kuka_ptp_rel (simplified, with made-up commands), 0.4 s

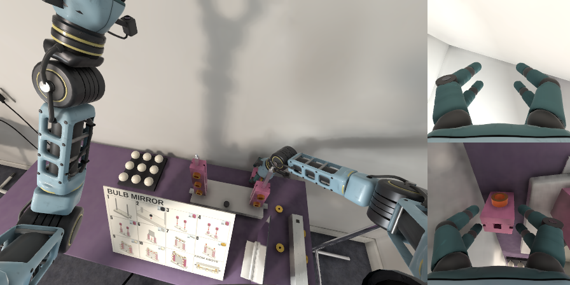R joints 44 38 -78 68 -115 43 54, 516 -215 804, 23 21 -95, -91 39 -14, 63, tips 18 -40 131, 19 39 131, -19 39 131, -19 -39 131. L joints 33 21 -16 126 -71 3 13, 465 101 1554, 37 -47 80, 54 81 22, 56, tips 18 36 131, 19 -36 131, -19 -37 131, -19 36 131. Torso joints 851. Base. Head -2 52. Camera 129 -4 1544, 61 -3 -79, -4 -100 0

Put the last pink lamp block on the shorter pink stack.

R: PTP_REL {A1 0.01, A2 -0.06, A3 -0.01, A4 -0.01, A5 -0.06, A6 0.02, A7 0.07}
R: GRIP(53.4)
R: SET_thumb({thumb_x 0.0, thumb_y 5.2, thumb_z 0.0})
R: SET_index({index_x 0.0, index_y -5.4, index_z 0.0})
R: SET_middle({middle_x 0.0, middle_y -5.4, middle_z 0.0})
R: SET_ring({ring_x 0.0, ring_y 6.3, ring_z 0.0})
L: GRIP(56.1)
